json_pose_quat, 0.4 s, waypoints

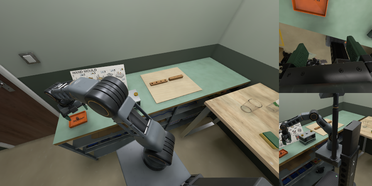R 462 330 179, -1 0 -100, 33 -94 0, 94. Base. Head -28 48. Camera 10 130 696, 59 -31 -74, -47 -88 0
{"arm": {"position": [0.462, 0.330, 0.179], "rotation": [0.000, 0.986, 0.169, -0.003], "gripper": 0.094}, "base": [0.000, 0.000, 0.000], "head": [-0.489, 0.836]}

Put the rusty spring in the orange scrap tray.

{"done": true}
